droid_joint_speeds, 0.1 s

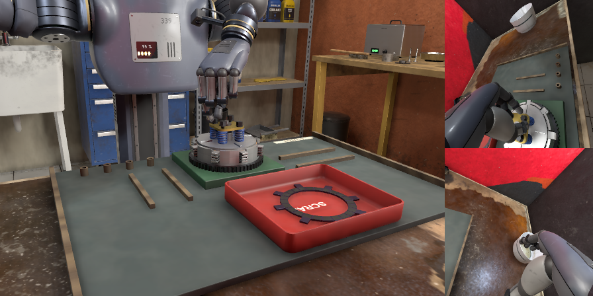R joints 111 70 -72 117 -102 106 -117, 461 -346 297, 0 0 -100, 92 -39 0, 96, tips 15 -12 123, 21 106 124, 4 106 125, -13 107 122, -28 104 102. L joints 144 16 -145 126 75 -11 64, 432 25 112, 0 1 -100, -63 78 0, 6, tips 15 -32 125, 16 -61 125, 6 -44 74, -10 -40 66, -21 -39 60. Torso joints 520. Camera 1060 -232 268, -87 38 -31, 40 92 2

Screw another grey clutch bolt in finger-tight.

[0.00, 0.03, 0.01, 0.01, 0.01, -0.01, -0.01, 0.00, 0.000, 0.000, 0.000, 0.000, 0.000, 0.000, 0.000, 0.000, 0.000, 0.000, 0.000, 0.000, 0.000, 0.000, 0.000, -0.18, 0.16, 0.36, 0.11, -0.39, -0.69, 0.73, 0.94, 0.000, 0.000, 0.000, 0.000, 0.000, 0.000, 0.000, 0.000, 0.000, 0.000, 0.000, 0.000, 0.000, 0.000, 0.000, 0.000]
